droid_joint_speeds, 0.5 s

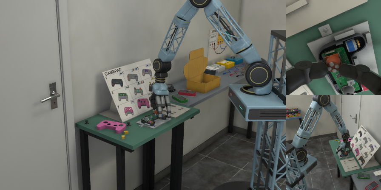R joints 12 34 -12 124 34 22 -168, 582 -183 854, 11 6 -99, -42 91 1, 17, tips 0 -21 158, 30 101 173, 0 19 160, -30 101 173. Torso joints 504. Camera 719 1862 1683, -3 -94 -34, -100 3 1

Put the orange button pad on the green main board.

[0.12, 0.02, 0.14, 0.00, -0.16, -0.06, 0.08, 0.99, 0.000, 0.000, 0.000, 0.000, 0.000, 0.000, 0.000, 0.000, 0.000, 0.000, 0.000, 0.000, -0.001]
